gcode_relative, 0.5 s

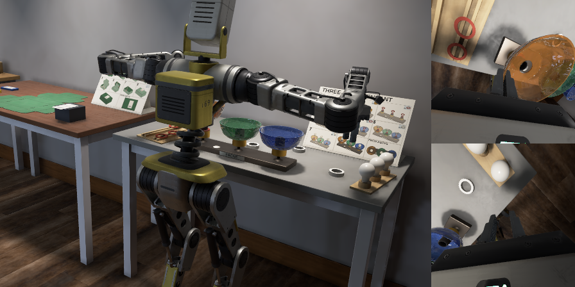R 250 -470 198, 0 0 -100, -60 -80 0, 28. L 315 268 183, 5 -25 -97, 19 -95 26, 3. Base. Camera -1179 -831 599, 81 51 -30, 54 -84 5

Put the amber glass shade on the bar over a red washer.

T2 G91 G1 X-1.7 Y-1.0 Z-34.3 A0.3 B-0.4 C0.0 S0.0
